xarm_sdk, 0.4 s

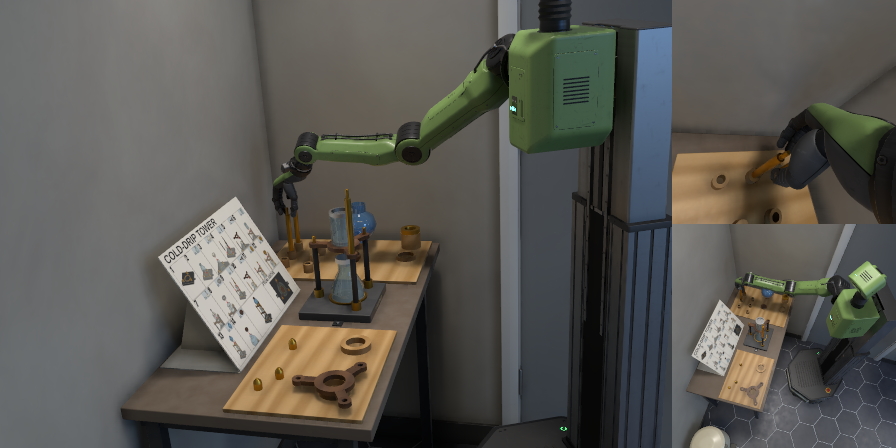R 607 -531 147, -1 0 -100, 54 -84 0, 30, tips 15 24 124, 24 70 125, 7 69 126, -10 40 66. Base. Camera 719 1469 780, -12 -94 -32, -99 15 -8
arm.set_servo_cartesian([607.2, -531.2, 147.1, -179.8, 0.3, 32.5])
arm.set_gripper_position(268)
arm.move_thumb(14.6, 24.1, 124.2)
arm.move_index(23.7, 69.5, 125.1)
arm.move_middle(6.6, 69.2, 125.5)
arm.move_ring(-9.7, 40.2, 66.4)
base.move(0.0, 0.0, 0.0)

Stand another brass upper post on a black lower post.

arm.set_servo_cartesian([607.2, -530.8, 90.3, -179.8, 0.1, 36.6])
arm.set_gripper_position(267)
arm.move_thumb(14.7, 23.6, 123.9)
arm.move_index(23.7, 69.4, 125.1)
arm.move_ring(-9.7, 40.1, 66.5)
